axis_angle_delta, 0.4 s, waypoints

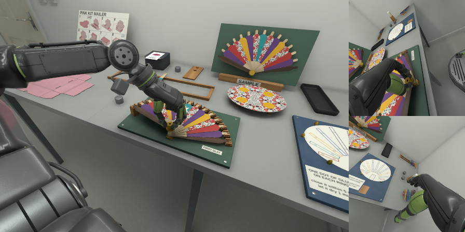R 439 -385 1163, 0 0 -100, 100 0 0, 96, tips 15 -12 123, 21 106 124, 4 106 125, -13 107 122, -28 104 102. L 365 262 932, 0 0 -100, -52 85 0, 12, tips 15 -33 124, 23 -57 125, 7 -62 125, -9 -40 57, -21 -40 52. Base. Head 35 40. Camera 90 50 1251, 63 44 -64, 58 -82 0

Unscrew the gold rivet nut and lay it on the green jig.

right position: 0.0 0.0 0.0
left position: 0.0 -0.2 0.1; rotation: 0.00 0.00 1.00 39.1; gripper: 0.0; thumb: 0.1 -1.1 -0.3; index: -0.1 0.4 -0.2; middle: -0.1 0.8 -0.3; ring: -0.1 -0.2 -0.1; little: 0.0 -0.1 -0.1
